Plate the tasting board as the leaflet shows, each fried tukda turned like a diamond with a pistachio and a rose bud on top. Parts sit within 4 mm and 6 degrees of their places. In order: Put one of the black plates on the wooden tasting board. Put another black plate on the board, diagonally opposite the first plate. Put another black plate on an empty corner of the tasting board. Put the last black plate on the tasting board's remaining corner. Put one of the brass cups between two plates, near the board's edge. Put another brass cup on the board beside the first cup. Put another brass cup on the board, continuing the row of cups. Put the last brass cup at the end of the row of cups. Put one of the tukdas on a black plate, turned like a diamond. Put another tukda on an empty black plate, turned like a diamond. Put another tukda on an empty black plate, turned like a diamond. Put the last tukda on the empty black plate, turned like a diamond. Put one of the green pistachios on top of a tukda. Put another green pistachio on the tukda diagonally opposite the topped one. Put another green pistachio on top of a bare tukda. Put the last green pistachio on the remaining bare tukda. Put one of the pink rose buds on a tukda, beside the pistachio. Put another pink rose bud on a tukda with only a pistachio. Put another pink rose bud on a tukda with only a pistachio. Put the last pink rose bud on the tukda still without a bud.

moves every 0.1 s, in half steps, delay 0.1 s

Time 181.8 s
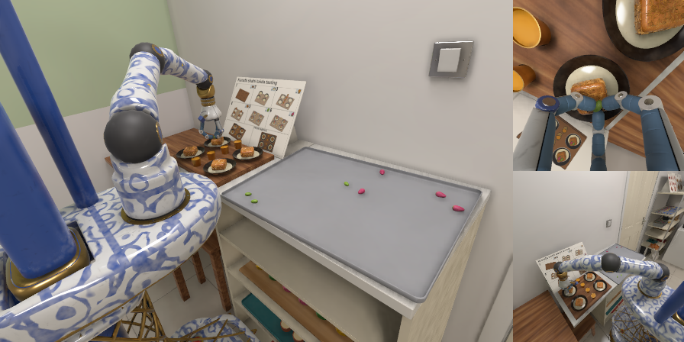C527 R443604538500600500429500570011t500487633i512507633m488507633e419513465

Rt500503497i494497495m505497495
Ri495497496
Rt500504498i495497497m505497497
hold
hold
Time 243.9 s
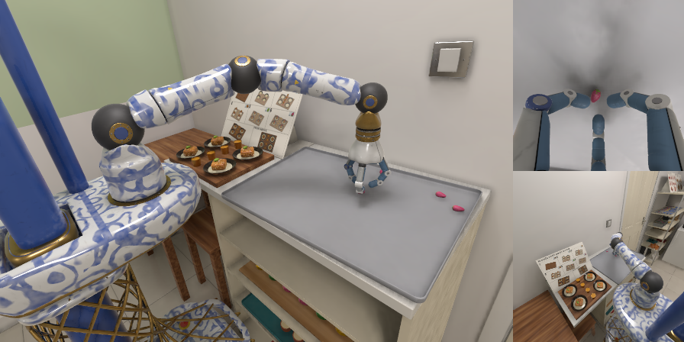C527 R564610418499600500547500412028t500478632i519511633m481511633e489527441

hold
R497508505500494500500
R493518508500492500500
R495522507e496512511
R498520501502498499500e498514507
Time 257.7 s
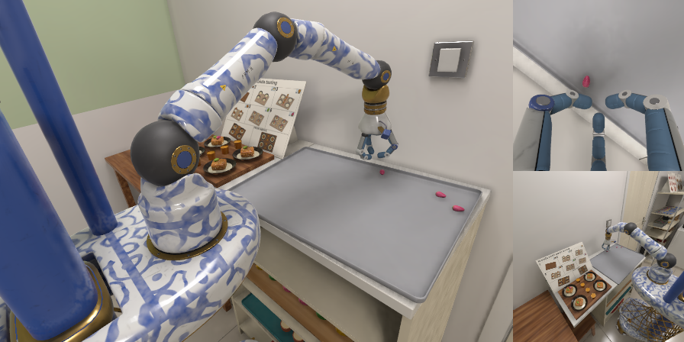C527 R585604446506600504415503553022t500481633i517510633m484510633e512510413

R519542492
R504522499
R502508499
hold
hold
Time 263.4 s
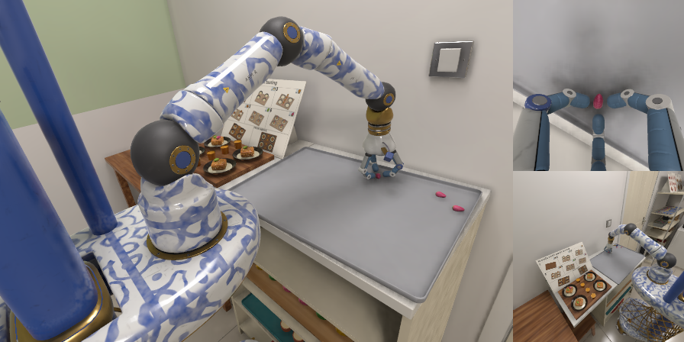C527 R583612440508600506420503560028t500478633i519511633m481511632e511508413

R500496500502556506500
R500498500503572508500
R500498500505584506500
R500498500505588506500e488516520
R500496500503592508500
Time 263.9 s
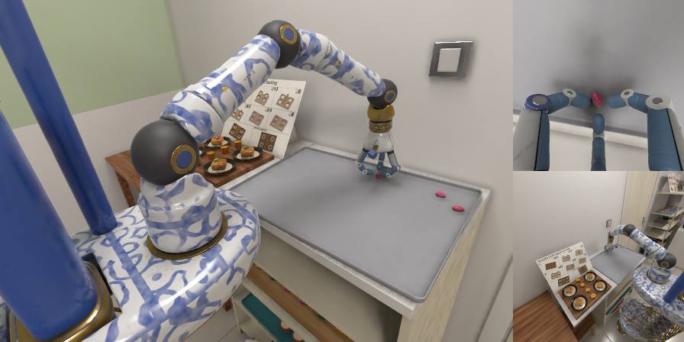C527 R583611440506600504469498595028t500478633i519511633m481511632e510511416

R500498500503592508500
R500498500503592508500
R500498500502592506500
R500498500502594506500e492520516
R500496500501594504500
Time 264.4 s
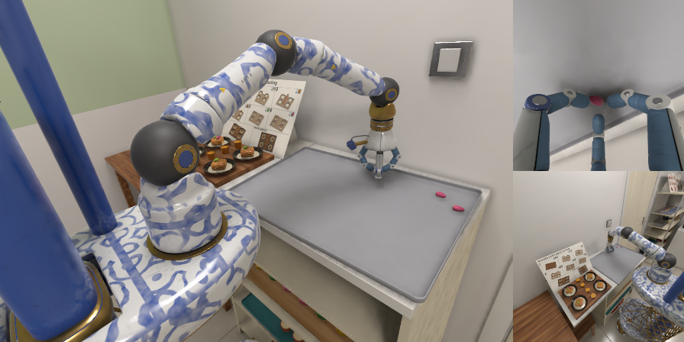C527 R583611440504600502551496586028t500478633i519511633m481511632e508516420

R500498500501594504500
R500498500501592504500
R500498500501592504500
R502496499501590504500e497520510
R500496500500580503500
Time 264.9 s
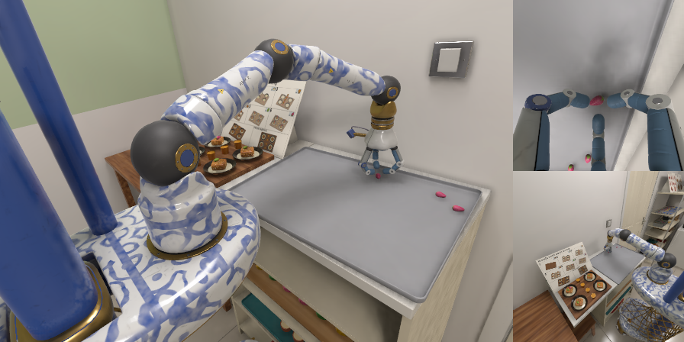C527 R583610440501600501599499517028t500478633i519511633m481511632e507520423

R500498500500570503500
R500498500500554503500
R502498499498536501500
R500500500500518500500
hold
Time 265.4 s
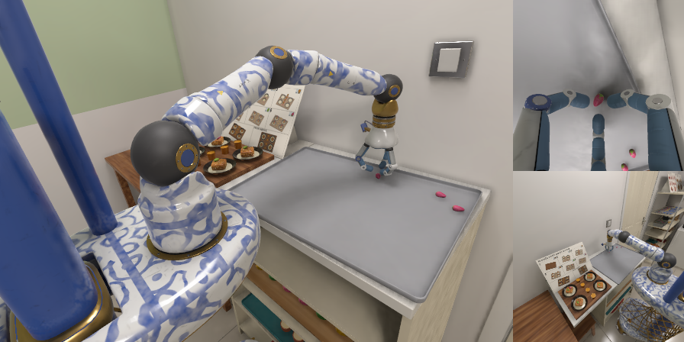C527 R583609440500600500594500467028t500478633i519511633m481511632e507522423

R500498500
hold
R502500499
R501508494500502500500
R501518489499504498500
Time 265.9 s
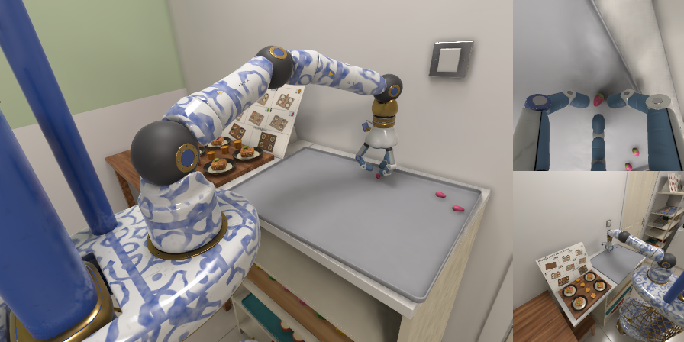C527 R583610439500600500594500466028t500478633i519511633m481511632e507523423

R501522492
R500520497
R500516500
R500512500
hold
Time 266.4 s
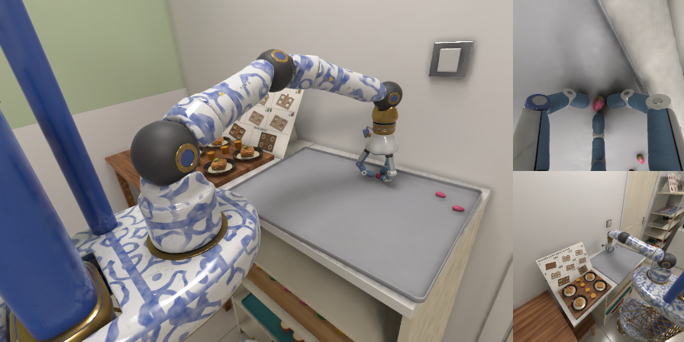C527 R583615438500600499594500465028t500478633i519511633m481511632e508525424

hold
hold
Rt500506500i496497500m504498500
hold
Rt500505500i496497500m504498500
Rt500504500i495498500m504497500
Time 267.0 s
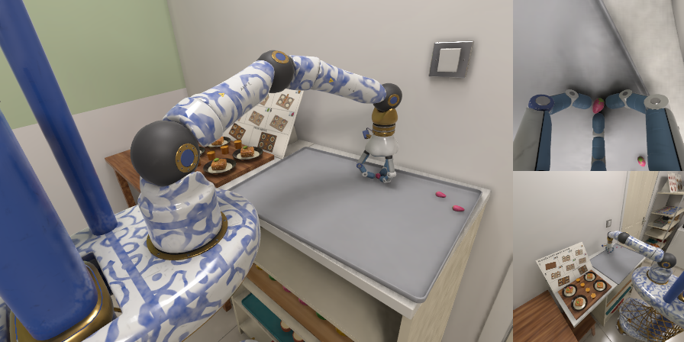C527 R583615438500600499594499465020t500483633i516509633m484509632e508525424

Rt500503500i495498500m504497500
Rt500499500i499500500m504498500
Rt500500499i498499498m501500499
Rt500503498i496497497m503498497
Ri496497497
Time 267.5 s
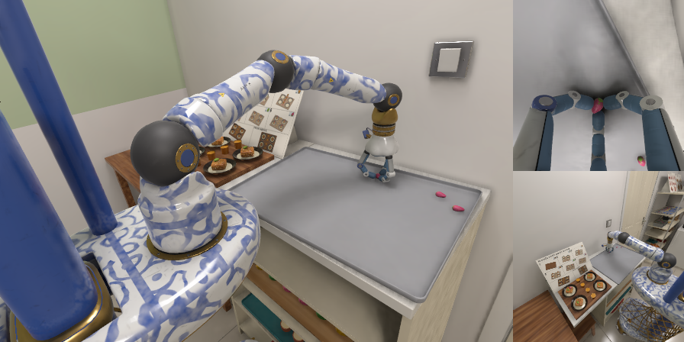C527 R583615438500600499594499465015t500484633i513508633m488507633e508525424

hold
Ri498497499m501499500
Rt500502499i499497499
hold
R500498500
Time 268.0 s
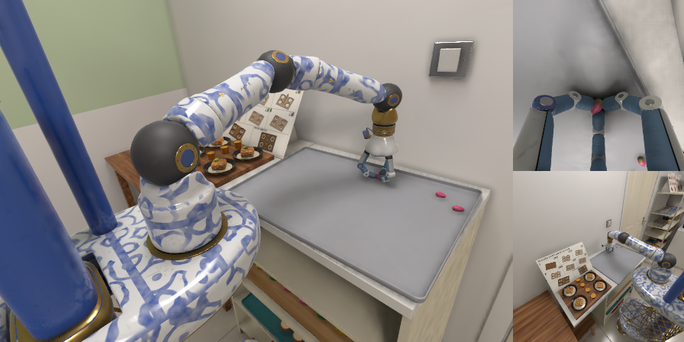C527 R583615438500600499594499465013t500485633i512508632m488507632e508525424

R500494500
R500490500
R500484500
R496474501500496500500
R491460505500492500500
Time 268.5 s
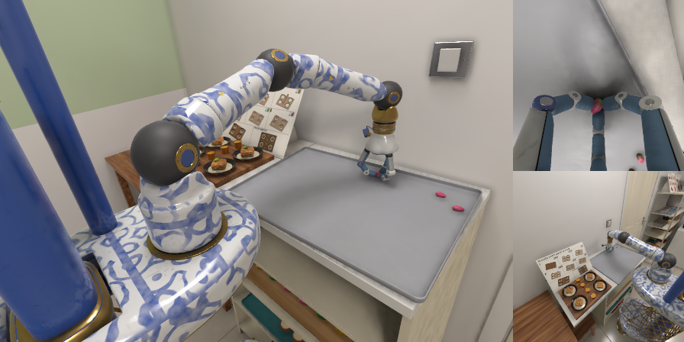C527 R583612438500600500594499465013t500484633i512507632m488507632e507523423

R471448515500480500500
R447442529500466500500e448452518
R421442545500450500500e429444523
R399450557498434501500t500503498i499497499m501498499e418438519
R390462561498420501500e416440513
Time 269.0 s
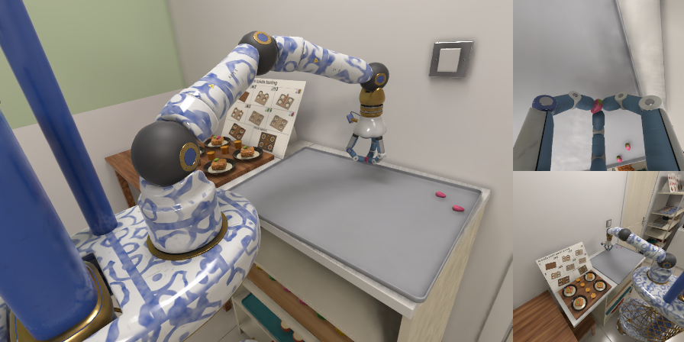C527 R570599446501600500600499495013t500484633i512507632m488507632e492509427

R389472562498410501500t500504497i498496498e419448508
R390482561498406501500
R395490557498408501500
R398496558498406501500t500503498
R399498557498406501500
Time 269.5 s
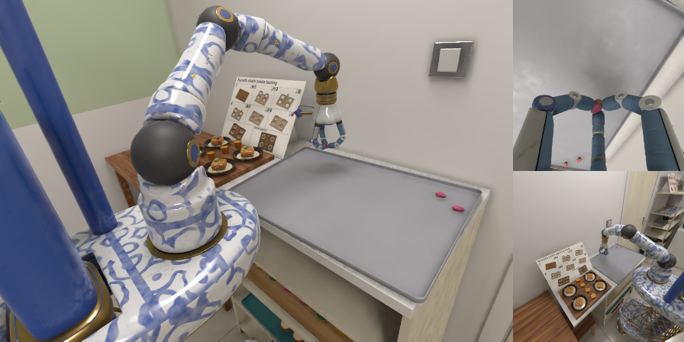C527 R542593461501600501572499569012t500485632i512507632m488506632e474496427

R399498557500408500500e451480496
R399500557500410500500
R396500559500408500500
R392498560500408500500
R387500561500412500500
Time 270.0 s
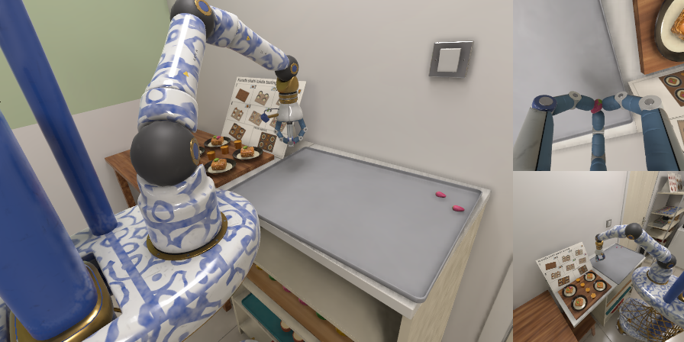C527 R514593477500600501494499600012t500485632i512507632m488506632e462492425

R386502565500418500500e459504507
R390508561500430500500e462514513
R401516555500444500500e467518513
R425522541501462502500e477520516
R448524528501478502500
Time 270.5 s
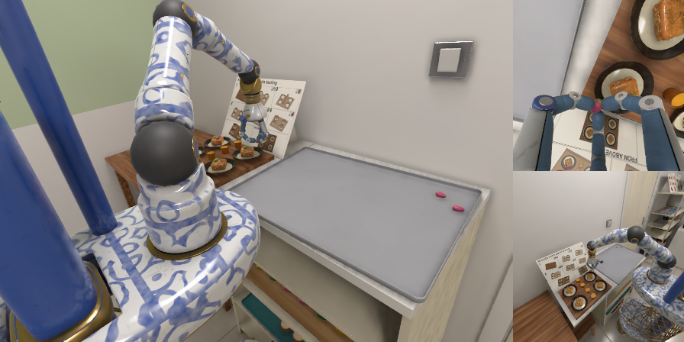C527 R487596492501600500435500576012t500485632i512507632m488506632e453495428

R471520515501490502500t500502499i499498499m500498500
R489510506
hold
R502500499500500500500t500503498m500499499
hold
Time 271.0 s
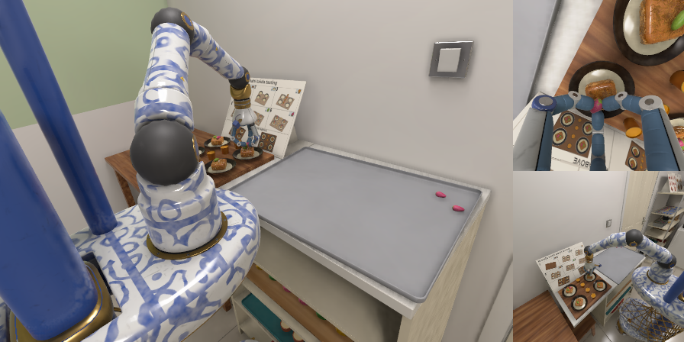C527 R481599495500600501430499571013t500484632i512507632m488506632e452497430

R500504500t500502499
R500512497500498500500
R500516497
R500516497
R499514498
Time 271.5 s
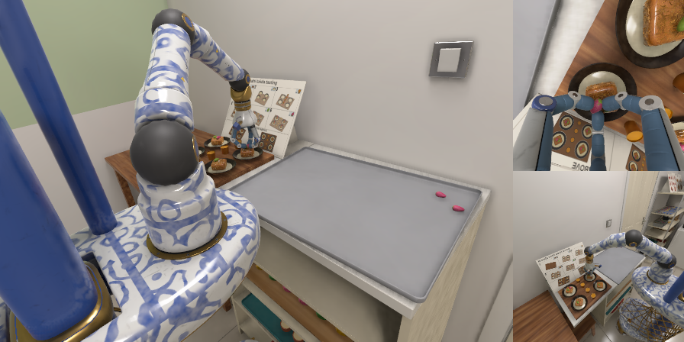C527 R481602495500600500429500571013t500484633i512507632m488506632e452498430

R500510500i500498499
Rm500500501
R500500500
hold
Rm500499500
